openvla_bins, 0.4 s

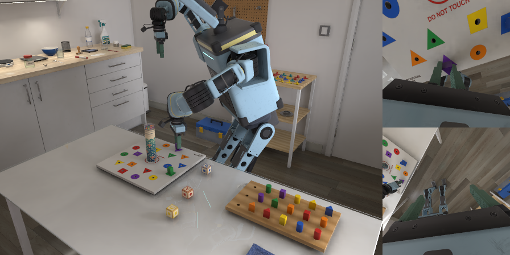R -174 -416 1760, 1 91 41, -24 -40 88, 110. L -66 87 1568, 2 91 41, -32 -39 87, 20. Base. Camera 778, -1 -91 -42

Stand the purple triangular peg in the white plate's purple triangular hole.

128 128 128 128 128 128 255 129 132 129 128 128 128 0 128 128 128
